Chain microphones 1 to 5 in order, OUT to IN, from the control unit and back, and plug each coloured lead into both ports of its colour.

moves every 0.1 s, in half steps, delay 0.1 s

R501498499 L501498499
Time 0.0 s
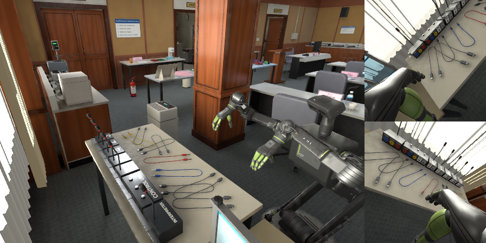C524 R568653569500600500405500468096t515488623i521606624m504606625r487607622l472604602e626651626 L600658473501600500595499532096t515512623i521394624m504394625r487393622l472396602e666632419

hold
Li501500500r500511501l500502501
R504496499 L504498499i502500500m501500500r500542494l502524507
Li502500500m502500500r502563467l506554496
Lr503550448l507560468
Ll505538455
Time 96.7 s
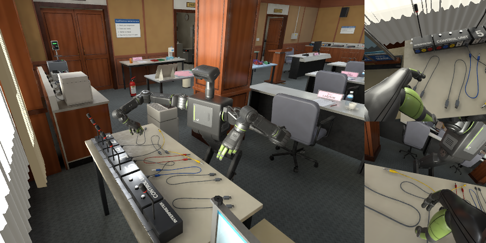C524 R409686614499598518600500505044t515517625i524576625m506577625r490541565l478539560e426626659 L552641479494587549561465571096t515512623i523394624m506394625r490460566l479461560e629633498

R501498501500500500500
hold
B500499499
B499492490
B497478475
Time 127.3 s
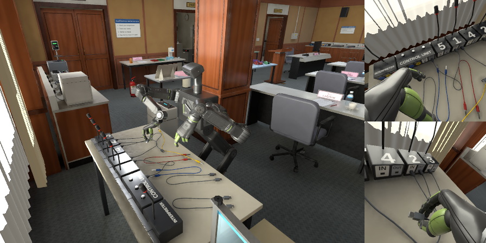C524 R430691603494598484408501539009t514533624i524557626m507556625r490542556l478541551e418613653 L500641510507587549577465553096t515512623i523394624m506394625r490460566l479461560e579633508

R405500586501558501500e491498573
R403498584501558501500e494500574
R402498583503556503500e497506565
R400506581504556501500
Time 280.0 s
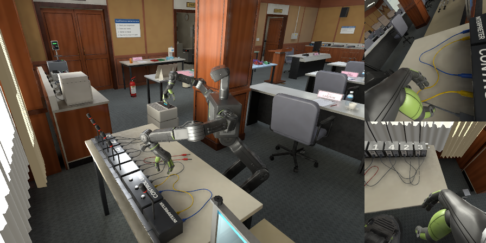C524 R473640676535587466407535493044t515517624i524576625m507577625r490541566l479539560e541618727 L471688501497600493402499520045t515483624i524424625m507423625r490460566l479461559e515619486

L539500568503422500500e511508486
L539500568503422500500
L539500568503422500500
L539502571503422500500
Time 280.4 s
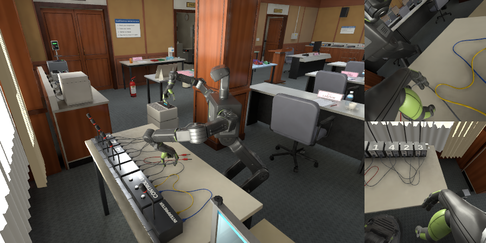C524 R473640676535587466407535493044t515517624i524576625m507577625r490541566l479539560e542618727 L481688518502600493409499458045t515483624i524424625m507423625r490460566l479461559e520621481

L538500570504422501500
L538500570504422501500
L539500571503422500500
L539502568501424501500e550498471
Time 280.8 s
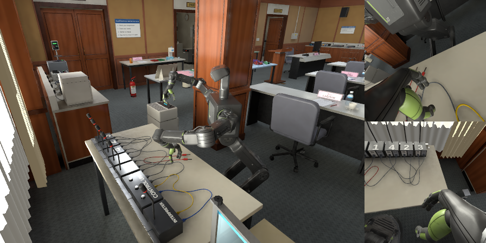C524 R473640676535587466407535493044t515517624i524576625m507577625r490541566l479539560e542618727 L487688531504600496440499420045t515483624i524424625m507423625r490460566l479461559e527622476

L539506568503422503500e555494471
L536514568503422503500
L535522564501426501500
L531528557503440503500
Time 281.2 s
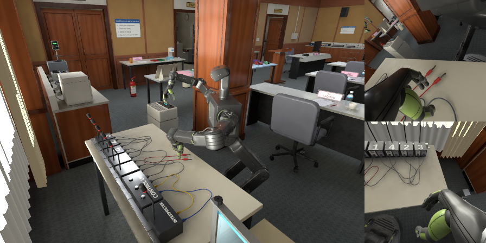C524 R473640676535587466407535493044t515517624i524576625m507577625r490541566l479539560e541618727 L495690546504600498493498400045t515483624i524424625m507423625r490460566l479461559e537621470

L525532548503458503500
L521530535501476501500
L515524524
L508514511
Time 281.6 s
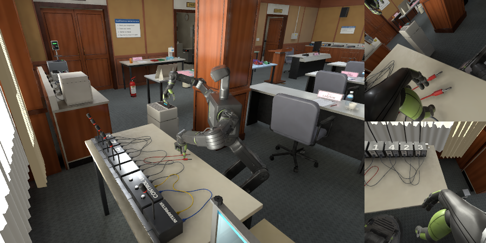C524 R473640676535587466407535493044t515517624i524576625m507577625r490541566l479539560e541618727 L500697555503600500520499402045t515483624i524424625m507423625r490460566l479461559e537621470

hold
L501500499
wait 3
L504514504501504501500t500495500i500505500m500505500
L507530510501508501500
